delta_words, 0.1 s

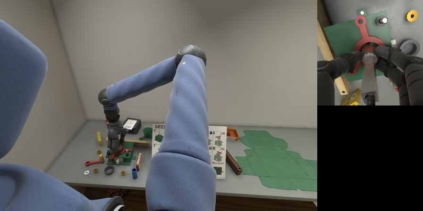R -253 695 670, 0 100 0, -37 0 -93, 23, tips 0 -26 176, 15 20 177, -15 18 177. Base. Camera 798, 0 51 86, 100 1 0

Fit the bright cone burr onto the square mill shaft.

R down 5 tipaway 0 close 15t500516495i500486495m500488495 B500500500
